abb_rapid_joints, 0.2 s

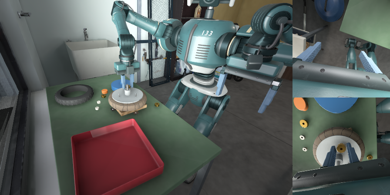R joints 118 33 -123 110 -72 68 168, 422 -137 87, 0 -1 -100, -98 20 0, 31. L joints 101 77 -78 125 106 -108 50, 328 320 195, -2 1 -100, -1 -100 -1, 110. Torso joints 333. Base. Camera 781 415 412, -57 -64 -52, -76 65 3
T_ROB_R: MoveAbsJ [118.0,32.9,-123.0,109.7,-72.3,67.8,168.2], vmax, fine, tool0;
T_ROB_R: g_MoveTo 30.8;
T_ROB_L: MoveAbsJ [101.2,77.0,-77.8,125.0,106.2,-108.2,50.3], vmax, fine, tool0;
T_ROB_L: g_MoveTo 110.0;
Set_torso [332.7];
Set_base [0.0,0.0,0.0];

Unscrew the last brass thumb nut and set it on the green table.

T_ROB_R: MoveAbsJ [117.9,32.9,-122.9,109.7,-72.3,67.9,168.1], vmax, fine, tool0;
T_ROB_R: g_MoveTo 23.8;
Set_base [-0.2,-0.2,0.0];
